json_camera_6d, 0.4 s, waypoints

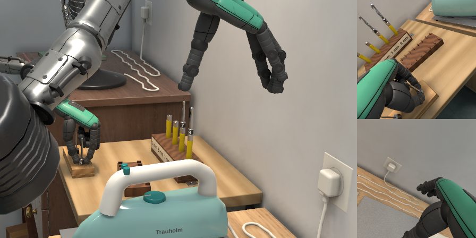R 67 -50 726, -4 95 30, 97 -3 22, 96, tips 15 -12 123, 21 106 124, 4 106 125, -13 107 122, -28 104 102. L -221 90 1244, -4 98 21, -100 -4 -1, 1, tips 15 -35 124, 16 -58 126, 6 -44 72, -9 -40 64, -21 -39 57. Base. Camera 1311, 4 -95 -30
{"right": {"position": [0.067, -0.050, 0.726], "rotation": [-0.220, -0.304, 0.927, 0.975, -0.029, 0.222], "gripper": 0.096, "thumb": [0.015, -0.012, 0.123], "index": [0.021, 0.106, 0.124], "middle": [0.004, 0.106, 0.125], "ring": [-0.013, 0.107, 0.122], "little": [-0.028, 0.104, 0.102]}, "left": {"position": [-0.221, 0.090, 1.244], "rotation": [0.006, 0.208, -0.978, -0.999, -0.035, -0.014], "gripper": 0.001, "thumb": [0.015, -0.035, 0.124], "index": [0.016, -0.058, 0.126], "middle": [0.006, -0.044, 0.072], "ring": [-0.009, -0.040, 0.064], "little": [-0.021, -0.039, 0.057]}, "base": [0.000, 0.000, 0.000]}

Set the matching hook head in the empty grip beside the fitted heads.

{"right": {"position": [0.067, -0.050, 0.726], "rotation": [-0.220, -0.304, 0.927, 0.975, -0.030, 0.222], "gripper": 0.096, "thumb": [0.015, -0.012, 0.123], "index": [0.021, 0.106, 0.124], "middle": [0.004, 0.106, 0.125], "ring": [-0.013, 0.107, 0.122], "little": [-0.028, 0.104, 0.102]}, "left": {"position": [-0.204, 0.022, 1.230], "rotation": [0.006, 0.208, -0.978, -0.999, -0.035, -0.014], "gripper": 0.000, "thumb": [0.016, -0.043, 0.122], "index": [0.017, -0.049, 0.123], "middle": [0.006, -0.044, 0.067], "ring": [-0.009, -0.040, 0.059], "little": [-0.021, -0.039, 0.054]}, "base": [0.000, 0.000, 0.000]}
